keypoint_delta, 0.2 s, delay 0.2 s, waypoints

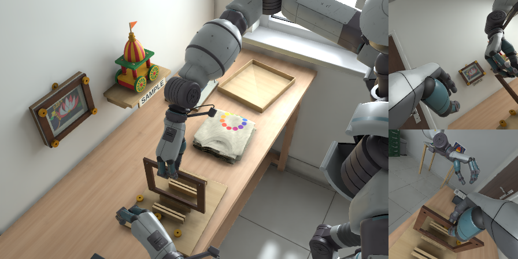R -76 913 736, 0 100 0, -46 0 -89, 4, tips 21 46 153, 33 70 154, 8 70 155. L -172 865 517, -56 64 53, 46 77 -44, 24, tips 21 -35 153, 30 -80 155, 6 -80 155. Base. Camera 1112, -1 71 71, 100 1 0

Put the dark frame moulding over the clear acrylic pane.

R501459500498500496502500504t505536484i497484493m499481490 L500500501498496501503503497t500500500m500500500 B500500500
